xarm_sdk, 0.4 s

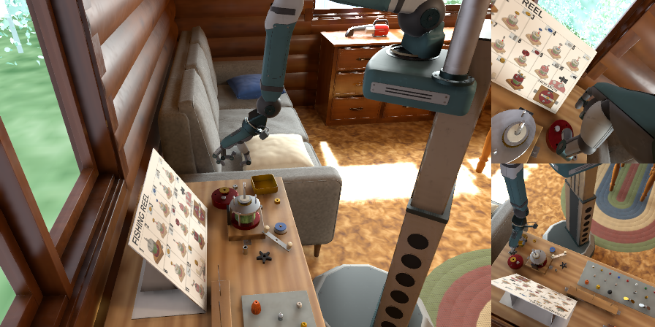R 486 296 186, -5 9 -100, 91 42 0, 30, tips 16 16 107, 16 78 108, 7 44 74. Base. Camera -72 1126 839, 44 -72 -54, -86 -51 -1
arm.set_servo_cartesian([486.0, 295.8, 186.2, -179.7, -5.6, 115.0])
arm.set_gripper_position(268)
arm.move_thumb(16.3, 15.6, 107.0)
arm.move_index(16.1, 78.1, 107.5)
arm.move_middle(6.6, 43.6, 73.8)
base.move(0.0, 0.0, 0.0)

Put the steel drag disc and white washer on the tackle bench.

arm.set_servo_cartesian([427.1, 331.7, 180.9, -179.5, -5.8, 122.2])
arm.set_gripper_position(269)
arm.move_thumb(16.2, 15.3, 106.9)
arm.move_index(16.1, 78.2, 107.5)
arm.move_middle(6.6, 43.5, 73.6)
